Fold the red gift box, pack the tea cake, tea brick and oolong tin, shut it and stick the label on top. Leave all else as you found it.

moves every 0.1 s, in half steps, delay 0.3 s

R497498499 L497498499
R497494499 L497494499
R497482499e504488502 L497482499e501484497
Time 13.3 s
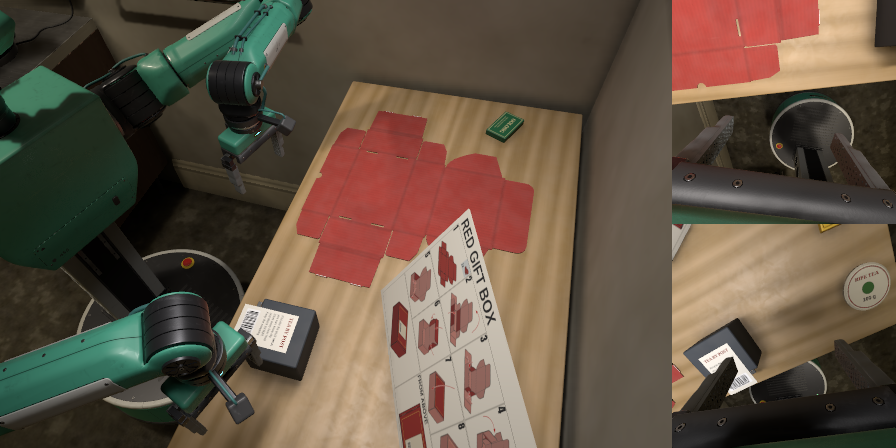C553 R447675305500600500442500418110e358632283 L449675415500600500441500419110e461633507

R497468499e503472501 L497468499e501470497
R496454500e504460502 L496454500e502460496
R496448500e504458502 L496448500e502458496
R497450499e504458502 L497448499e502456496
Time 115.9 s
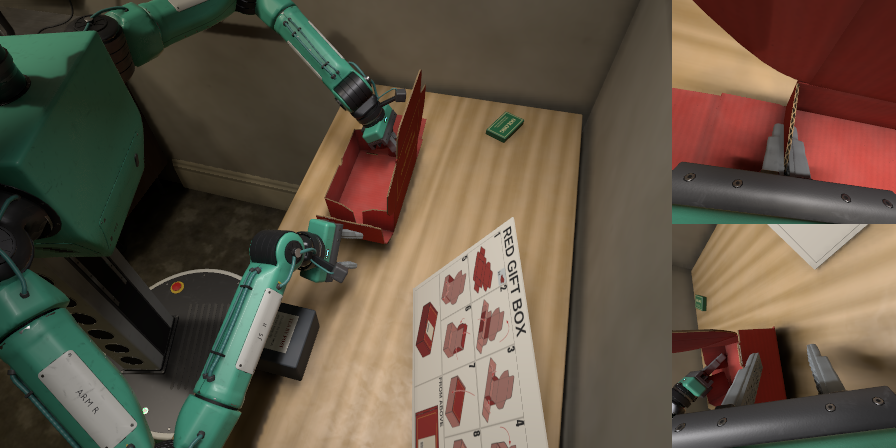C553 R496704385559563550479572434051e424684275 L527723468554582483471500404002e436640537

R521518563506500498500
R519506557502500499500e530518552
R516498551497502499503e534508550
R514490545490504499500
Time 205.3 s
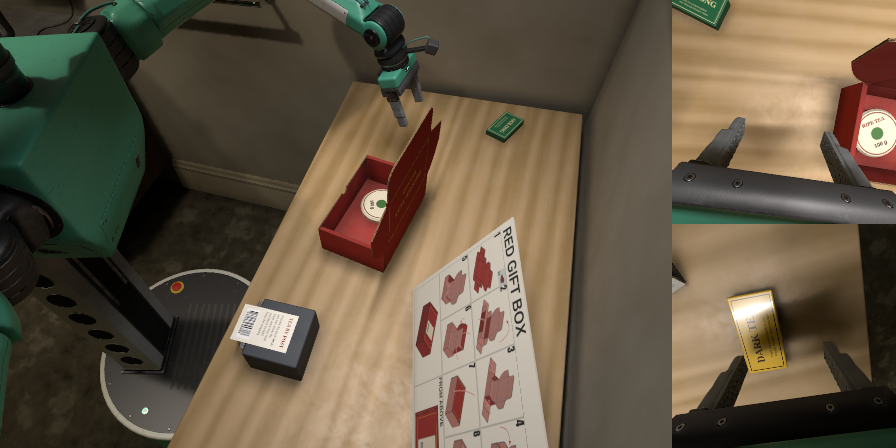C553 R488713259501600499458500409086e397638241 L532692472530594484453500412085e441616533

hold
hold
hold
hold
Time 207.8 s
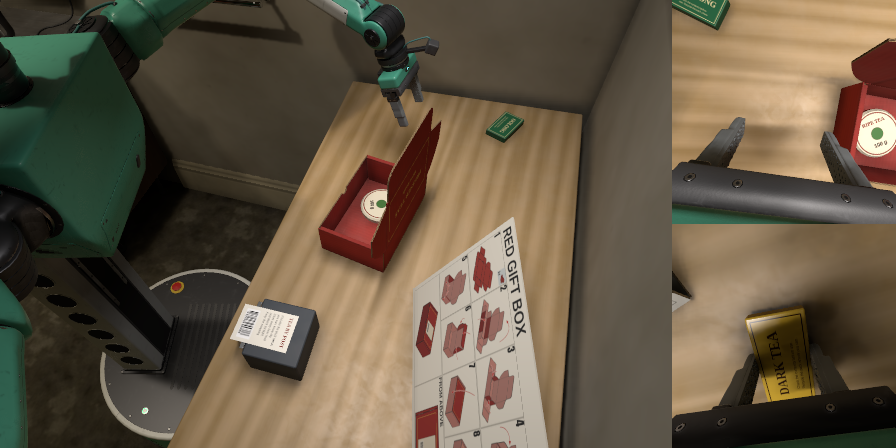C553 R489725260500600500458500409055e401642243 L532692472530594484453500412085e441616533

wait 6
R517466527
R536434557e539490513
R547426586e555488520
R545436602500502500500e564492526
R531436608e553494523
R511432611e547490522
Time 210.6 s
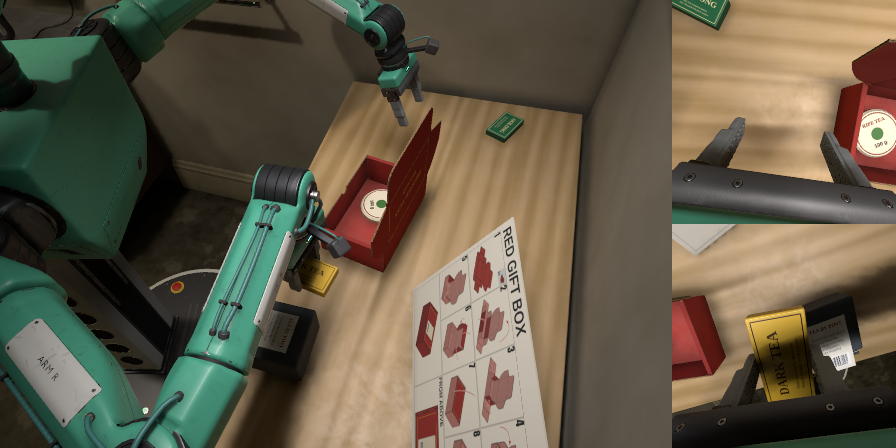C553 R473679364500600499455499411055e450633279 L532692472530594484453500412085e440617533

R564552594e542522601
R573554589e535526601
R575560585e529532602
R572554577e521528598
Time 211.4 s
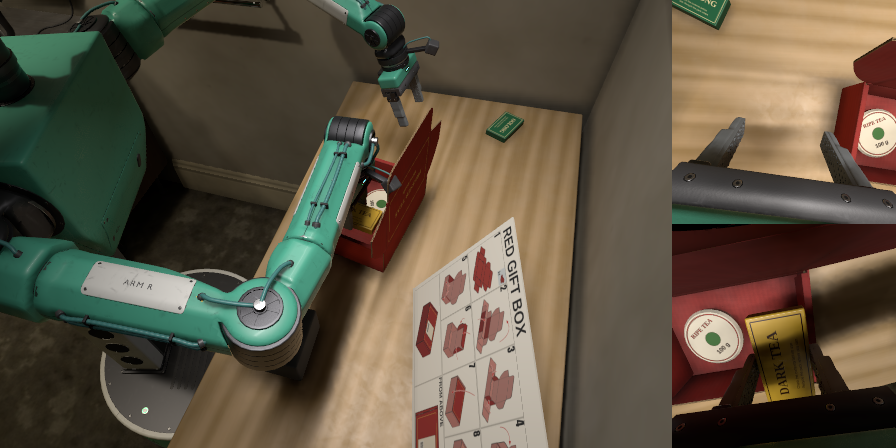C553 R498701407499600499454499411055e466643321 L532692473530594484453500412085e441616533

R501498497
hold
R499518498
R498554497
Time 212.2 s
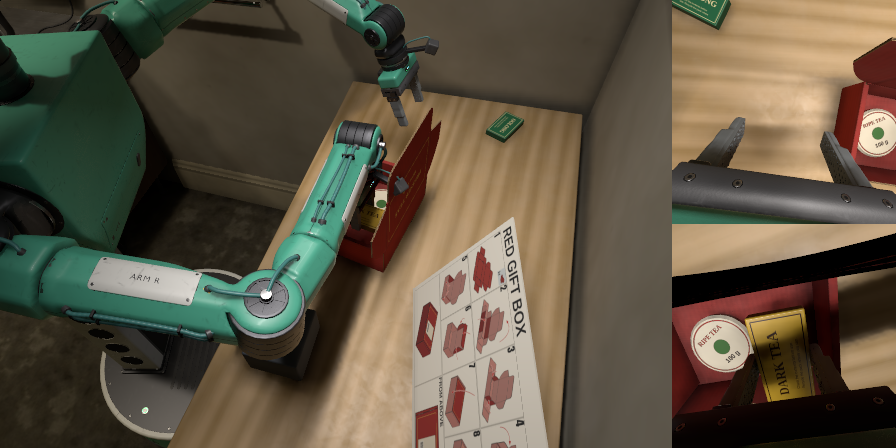C553 R499709407500600500454500411055e465649321 L532692473530594484453500412085e441616533

R498528497
R498510497
R498504497500500500511
hold
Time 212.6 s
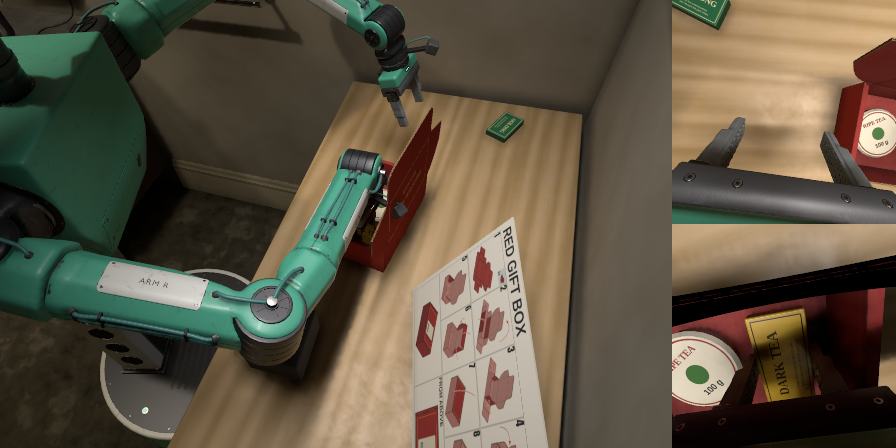C553 R499724407501600500454500411055e464655322 L532692473530594484453500412085e440616533

R499502498
hold
hold
hold
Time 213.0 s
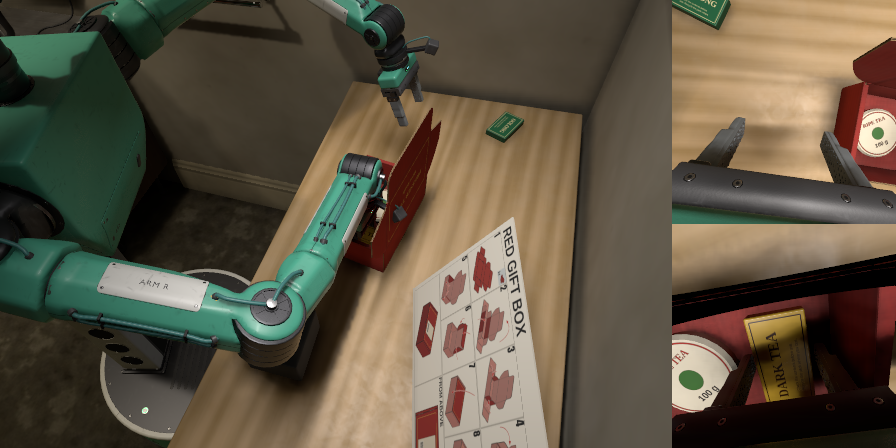C553 R499725407500600500454500411066e464655322 L532692472530594484453500412085e441616533

hold
hold
R498498497
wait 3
R498452497 L528506506500470500500
R498404497500500500497 L556514514500442500500
R494386494499500498500e511440491 L566518518500430500500
R481396486497500495492e507440481 L564516519500428500500
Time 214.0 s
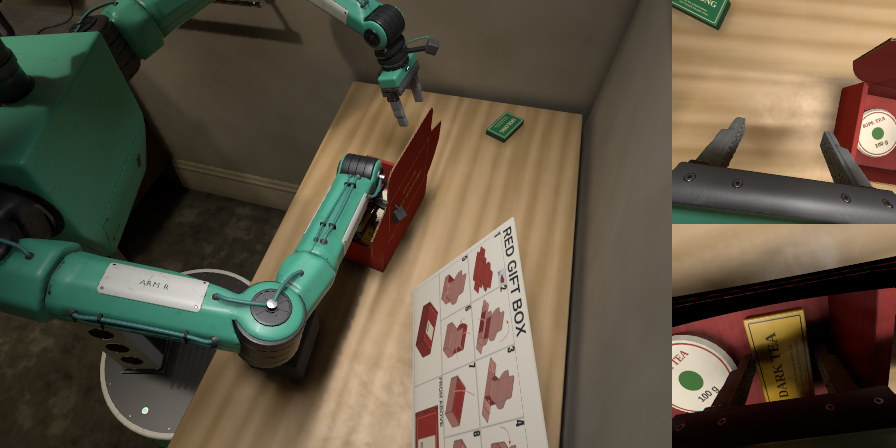C553 R499721407500600500454500411066e464653321 L534692473532594486461500408085e442616532

R457416466491500482500 L564516519502428499500
R433444443486500474490 L558516518502434499500e553510426
R424458432484500470500 L536508508502458499500e533510451
R420462430482500468490 Le514504477
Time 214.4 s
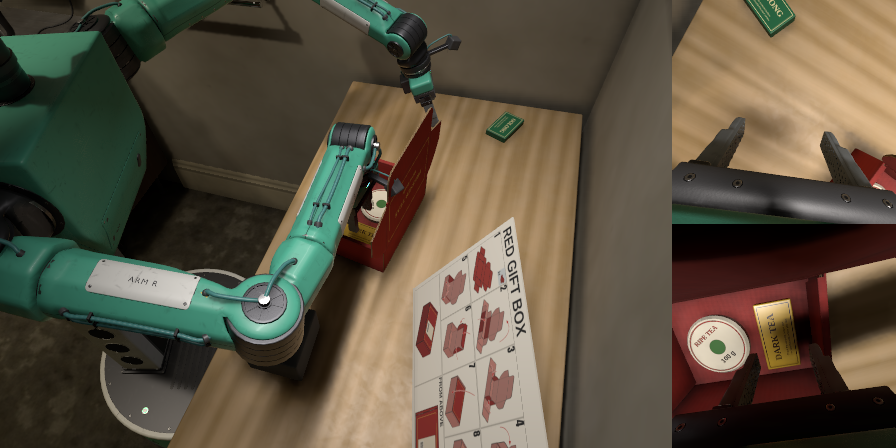C553 R495700403507600497454500411055e465641315 L549697478534594504512500401085e452617520

R418462434481500467500
R423464438482500471500
R453476459488500481500
hold
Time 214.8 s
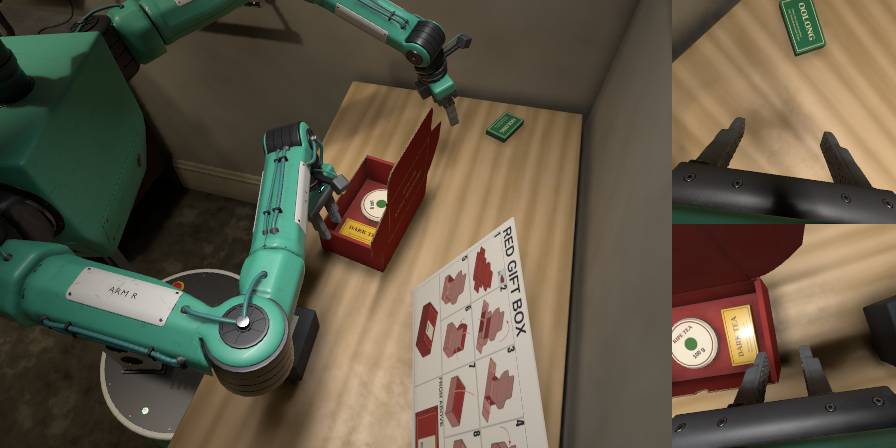C553 R479691389531594485454501411035e463633304 L554698479532594510530500405085e456618515

R498500497
hold
hold
L497496499
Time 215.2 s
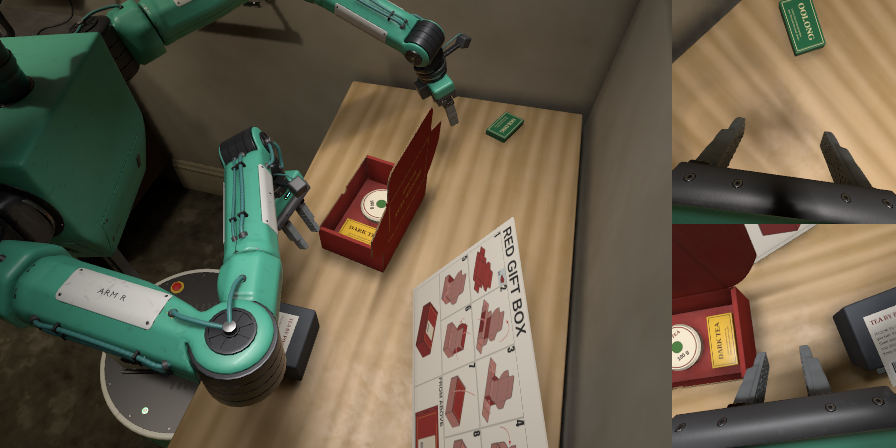C553 R473689383538590481454500411035e462630302 L554698479533594510530500405085e456618514

hold
R497500499
hold
hold
R497498499
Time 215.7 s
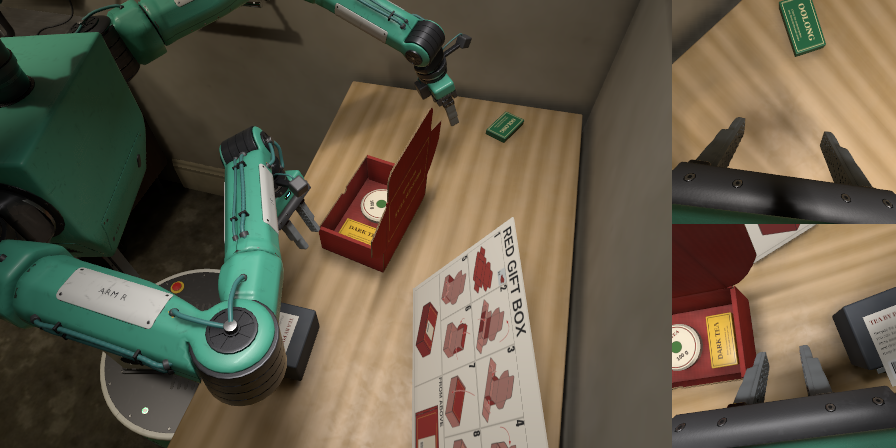C553 R473689383538590480454500411035e462630302 L554698479533594510530500405085e456618514

hold
L496498500
R498498501 L495498503 B500500499
R499498503 L495496508500498500500 B500501497
R500498504500498500500 L495496510 B500501495
R500498507 L492496514500496500500 B499501494
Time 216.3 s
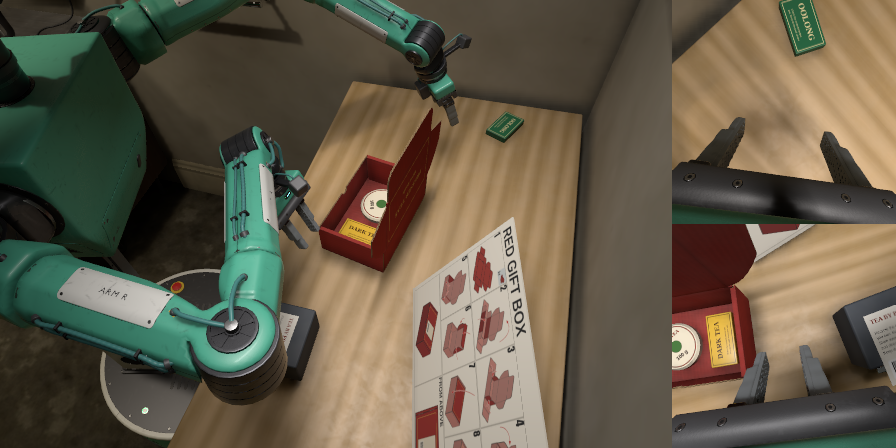C553 R473689383538590480454500411035e462630303 L554698479533594510530500405085e456618515

R501498509500496500500 L490498518 B499501492
R501498509 L488496522500496500500 B499502491
R502500511500496500500 L488496522500496500500 B499502490
R502500515500494500500 L487498527500496500500 B499503488
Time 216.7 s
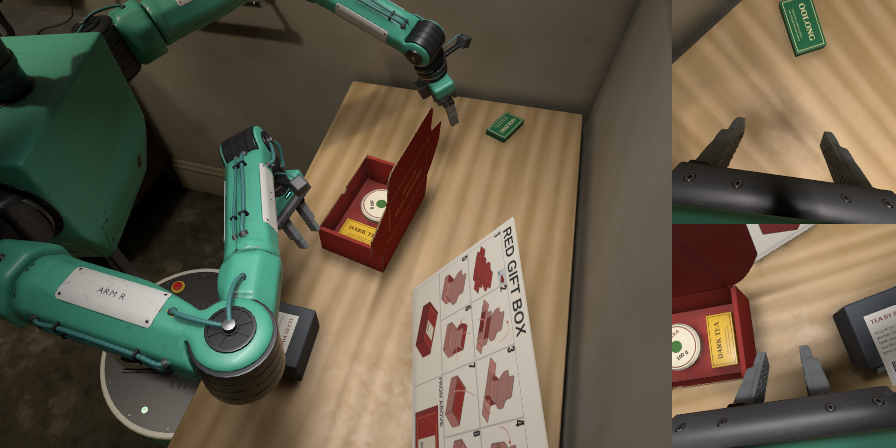C553 R473689384538590480454500411035e460630303 L554698480532594511531500405085e456618515

R502498515500494500500 L484498531500494500500 B499503486
R503498517502494499500 L484496534500494500500 B499503485
R505498518502494499500e505496516 L483496537500494500500 B499503485
R505498518500494500500e507492519 L481498538502494499500 B499503484
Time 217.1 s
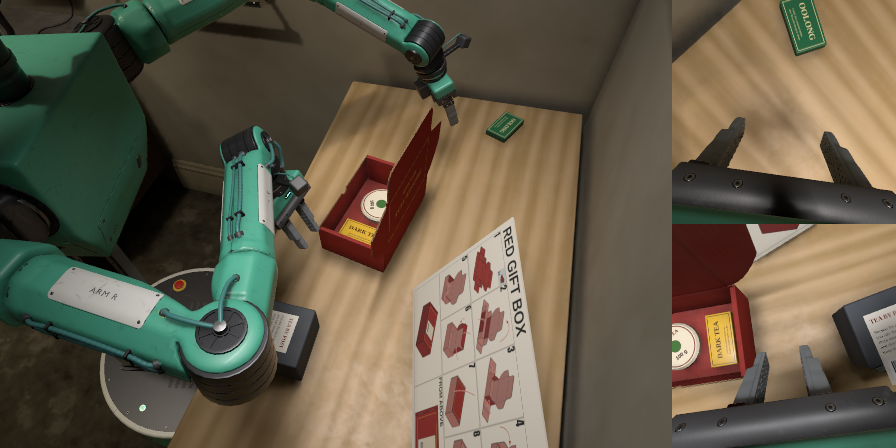C553 R473689384538590480455500411035e457630302 L554698480532594510530500405085e457617517

R505498523500492500500 L479498542502492499500 B499503482
R505500523500492500500 L477498543500492500500 B498504480
R505498523500492500500 L479496546500492500500e481498526 B498504480
R504498526500492500500 L477498550500492500500e479496527 B498504479
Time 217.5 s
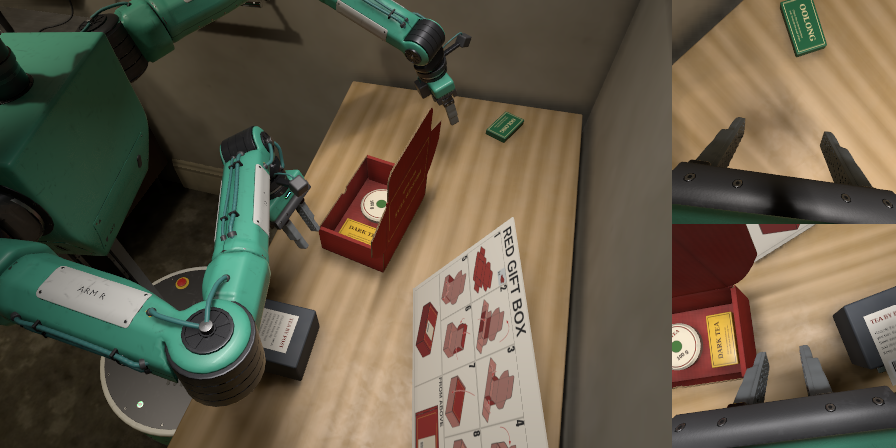C553 R473689384538590480454500411035e454629302 L554698480533594511530500405085e459617519

R505498527502492499500 L477496550500490500500e479498527 B499505478
R507500526502490499500 L475498551500490500500e477504531 B498505478
R508498528500490500500 L475498554500492500500e477500531 B498505477
R505498527500492500500 L474496557500492500500 B498505476
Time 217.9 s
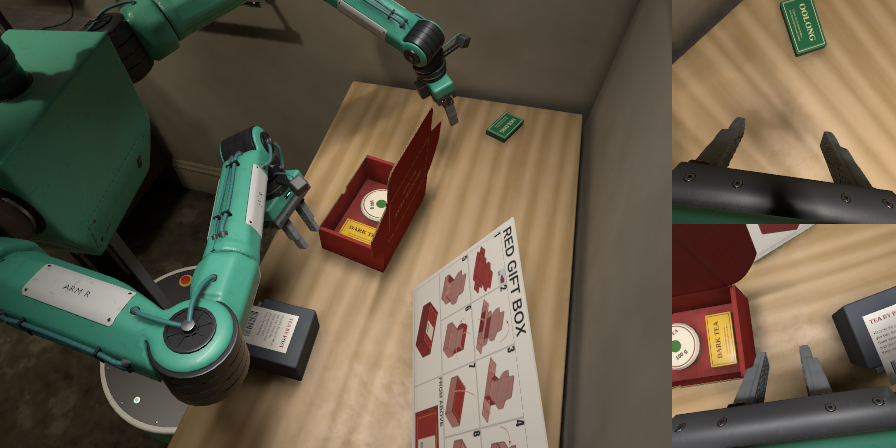C553 R473689383538590480454499411035e448629302 L554698480533594510530500405085e460616522

R505498530500490500500 L473494555500490500500 B498505476
R506498529500490500500 L474500557501490502500 B498504476
R506498529502490499500 L473498558500490500500 B499505475
R506498529502490499500 L473496558500490500500 B498505475
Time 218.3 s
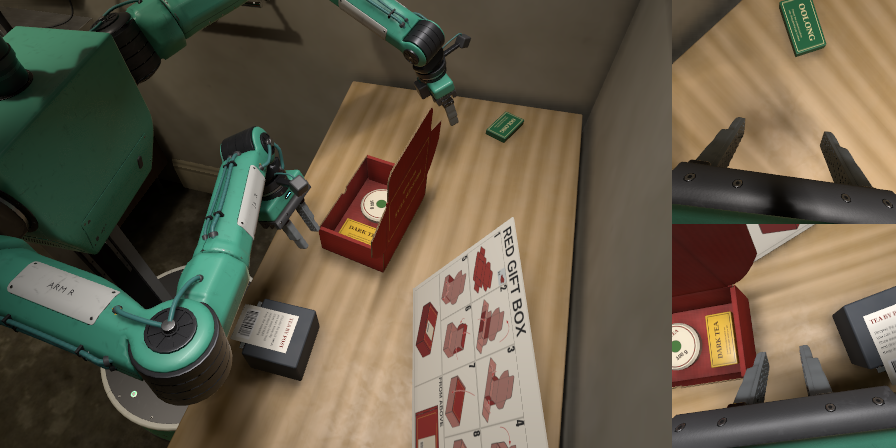C553 R473689384538590480454500411035e443629303 L554698480533594510530499405085e462616525

R508500531500490500500 L474498557500490500500 B498505476
R506498532500490500500 L473498558500490500500 B498505476
R506498529500490500500 L473496558502490499500e473500532 B498505475
R506498529500490500500 L474498557502490499500 B498505475
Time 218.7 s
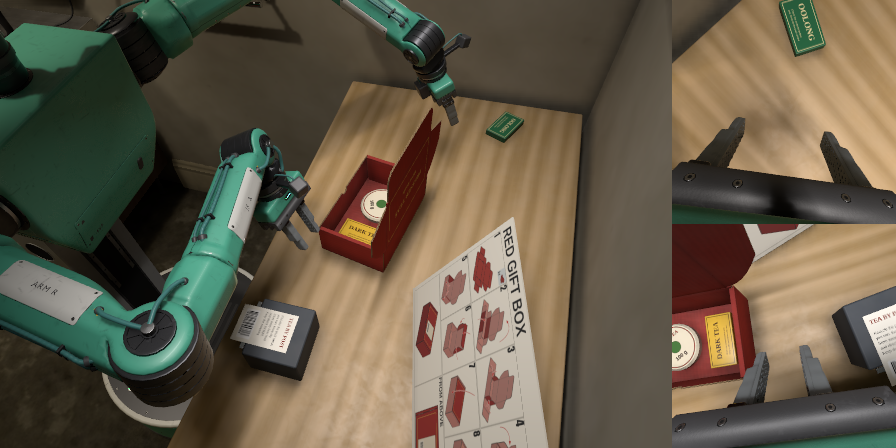C553 R473689384538591481454500411035e437630303 L554698479533594510530500405085e463618527

R506498529500490500500 L473496555500490500500 B498505476
R506498529501490497500 L474498557501490502500 B498505476
R506498529501492497500e511496521 L476498555500490500500 B498505477
R505498527500492500500 L477496553500490500500 B499505478
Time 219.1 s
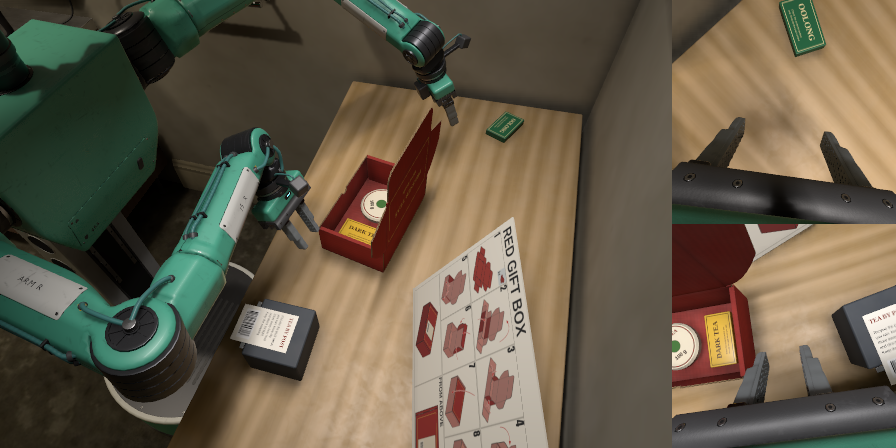C553 R473689383537591480454500411035e431630304 L554698479533594510530500405085e465619529

R505498527500490500500 L475496551500492500500 B499504478
R506498525500492500500 L478496547500492500500 B498504479
R505498523500492500500 L477498545500492500500 B498504480
R503498524500492500500 L478498544500492500500 B499504481
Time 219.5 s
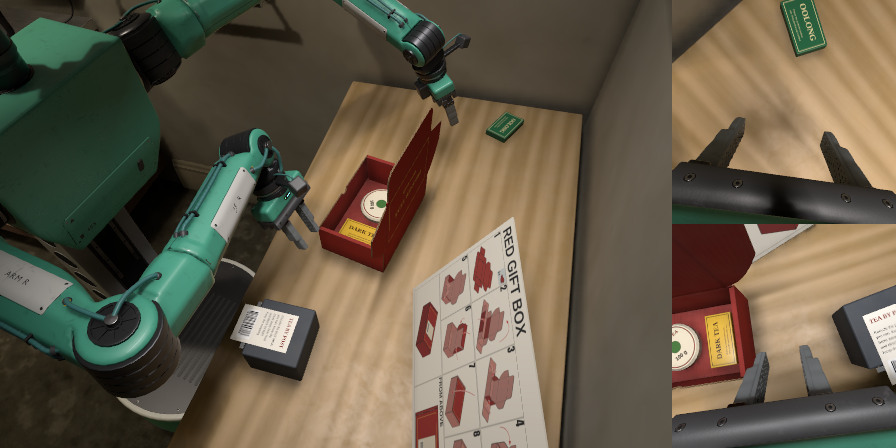C553 R473689384538590480454500411035e426629305 L554698480533594510531500405085e466621532

R505498523502492499500 L480498543500492500500 B499503482
R506500520502494499500 L482498540501494502500 B498503483
R502498518500494500500 L482496535502494499500 B498503484
R502498518500494500500 L483496532502494499500 B499503485
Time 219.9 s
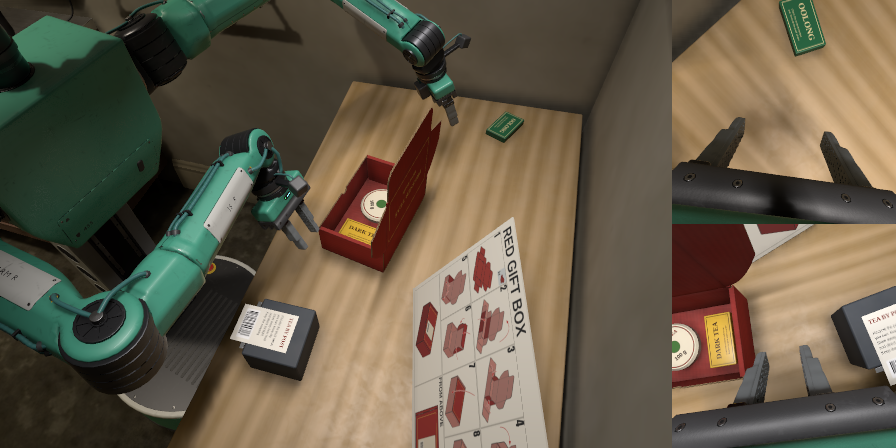C553 R473689383538590480454500411035e422630306 L554698479533594510530499405085e466624533

R503498517500494500500 L485498533500494500500 B499503487
R504500514500496500500 L487498527500496500500 B499503488
R501498513500496500500 L487498525500496500500 B499502490
R499496510 L490496521500496500500 B500502491
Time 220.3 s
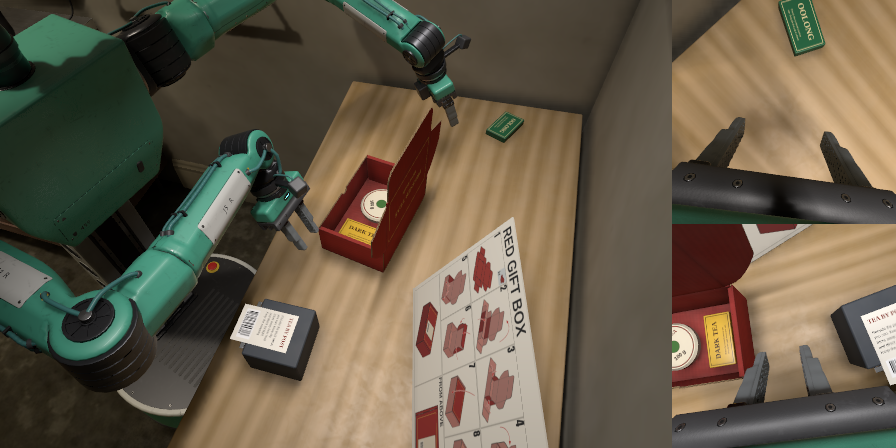C553 R473689383538590480454500411035e419630308 L554698479533594510530500405085e467627534

R498498508500496500500 L490496518 B500502492
R500498507 L491498513500498500500 B499501494
L493498511 B499500496
R498498504 B500501497
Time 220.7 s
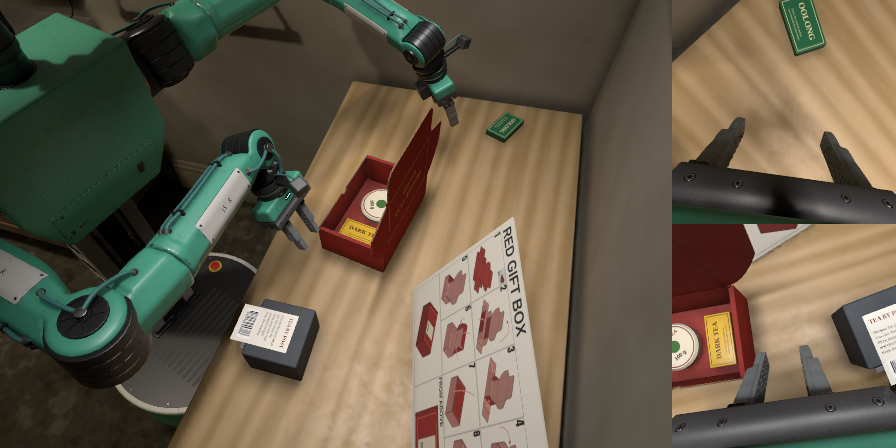C553 R473689383538591480454500411035e417630308 L554698479533594510530500405085e467628535

L497496502
hold
R497498499
L494496499
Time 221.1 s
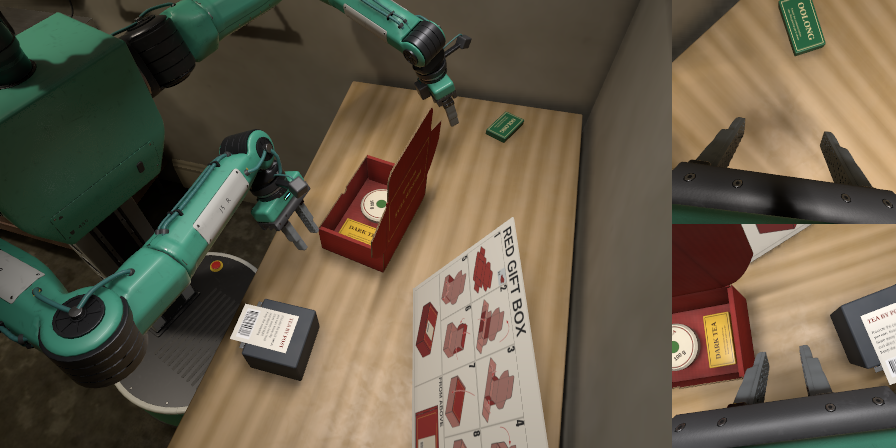C553 R473689383538591480454500411035e416630309 L554698479533594510530500404085e467629535

hold
hold
hold
L550516511500482500500
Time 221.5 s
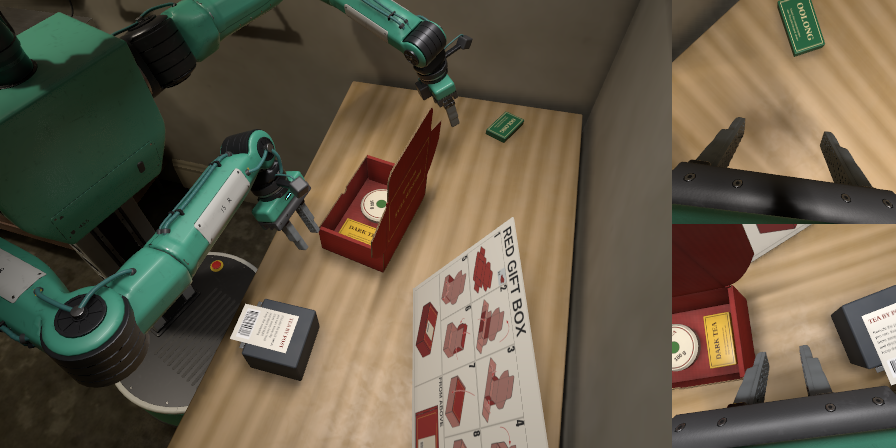C553 R473689383537591480454500411035e416630309 L554698479533594510530500405085e467629535

L605536524500462500500
L628544526502456499500
L623544526502456499500
L607536523501460497500
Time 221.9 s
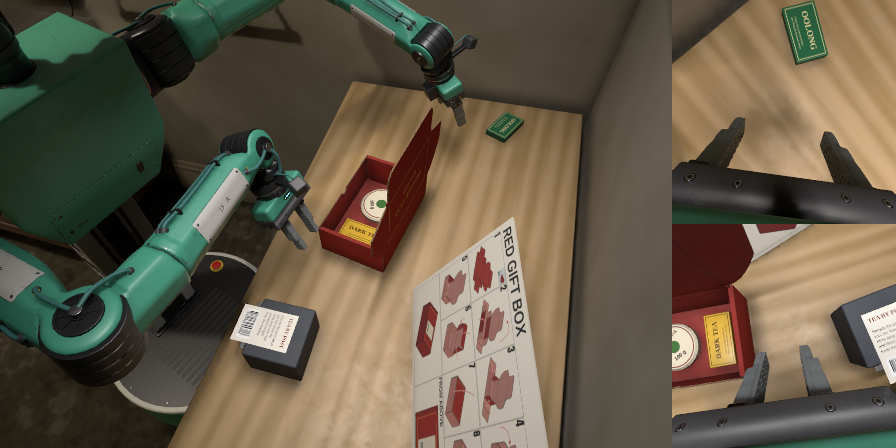C553 R473688383538590480454500411035e416630309 L565702482531594514542500409085e475626527

L592530522501466497500
L576524519499472498500
L543514508499484498500
hold
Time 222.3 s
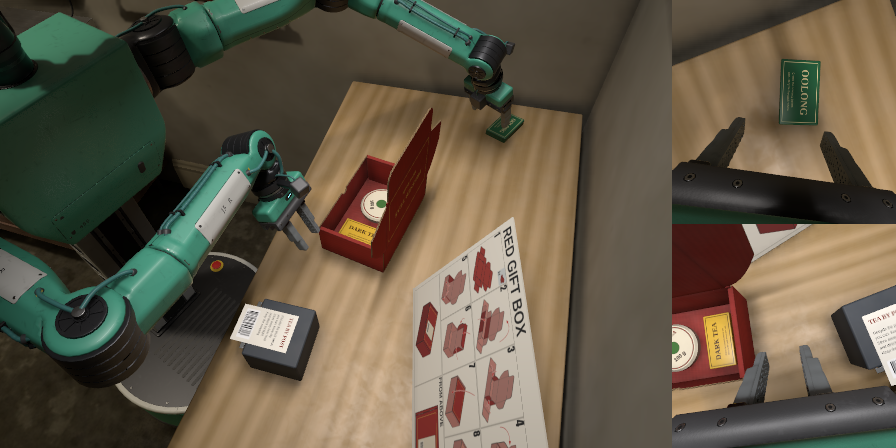C553 R473689383537591480454500411035e416630309 L589711487525594523567501426085e491628504

hold
hold
hold
hold
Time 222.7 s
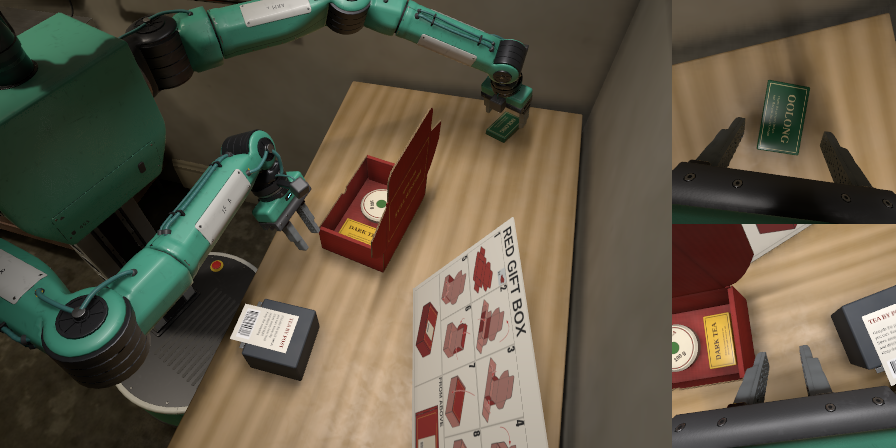C553 R473689383537591480454500411035e416630309 L595714488524594524572500430085e495631496

hold
L496496498
hold
hold
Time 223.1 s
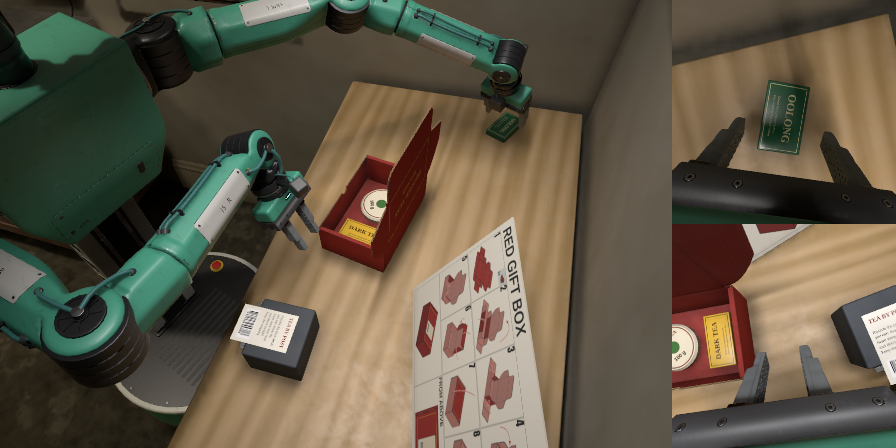C553 R473689383537591480454500411035e416630309 L595714488524594524572500430085e495631496

L498500501
L505528508
L511556517
L511554517
L506534510
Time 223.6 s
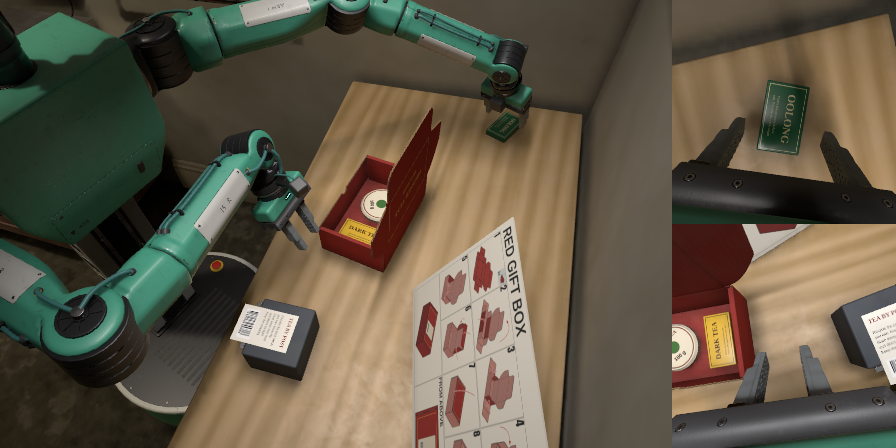C553 R473689383538591480454500411035e416630309 L596716489524594524572500430085e496633494

L500512504
hold
L496494500502500499500
L496496500502500499460
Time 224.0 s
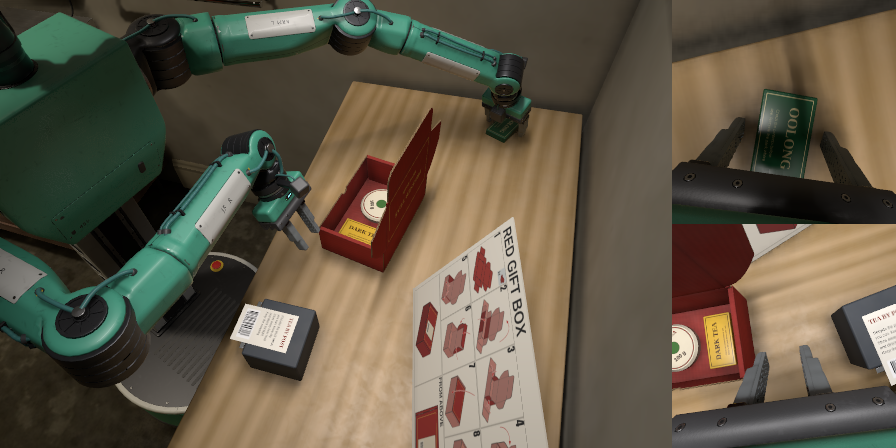C553 R473689383537591480454500411035e416630309 L598725491524594524572500430085e497641488

L496496500500500500460
L496496500500500500460
hold
hold
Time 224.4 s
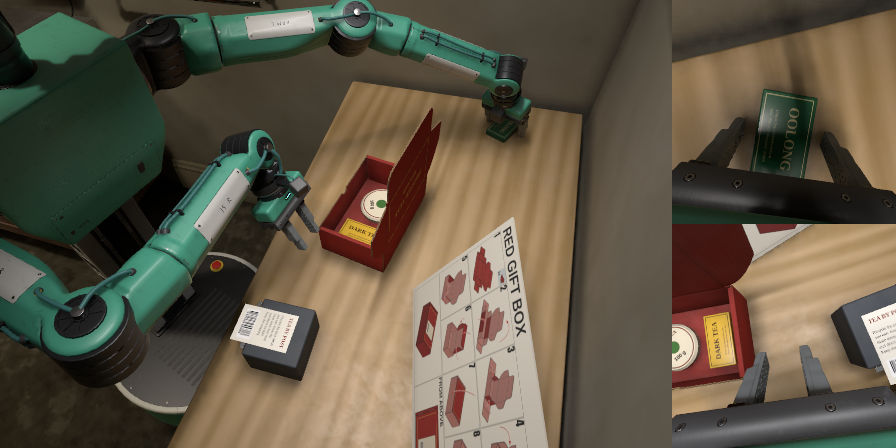C553 R473689383537591480454500411035e416630309 L598725491524594525572500430085e497641488

L494494499500500500460
L494494499500500500460
L496494500500500500490
L496496500500500500490
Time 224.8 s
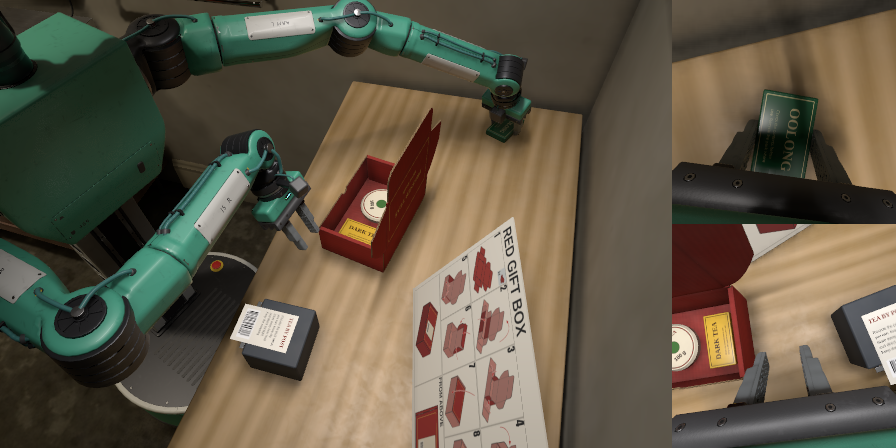C553 R473689383537591480454500411035e416630309 L598725491524594525572500430057e497641488

L494496499500500500490
hold
hold
hold
hold
